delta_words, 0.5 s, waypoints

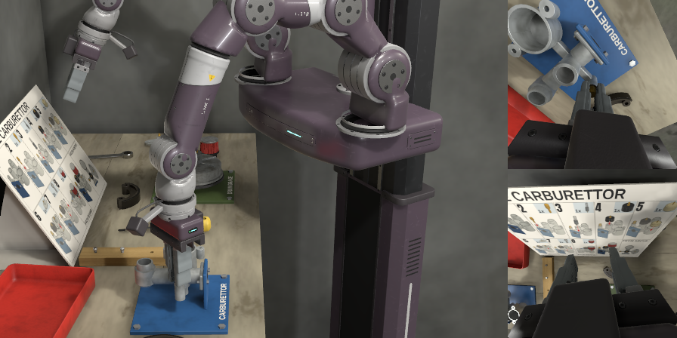R -394 466 1549, -41 91 -9, -20 0 98, 51. L -129 672 1126, 1 100 0, 64 0 -77, 11. Base. Camera 1583, 0 39 92, 100 0 0

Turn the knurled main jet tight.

R left 1 tipaway 0 L up 1 ccw 6 open 15 B500500500
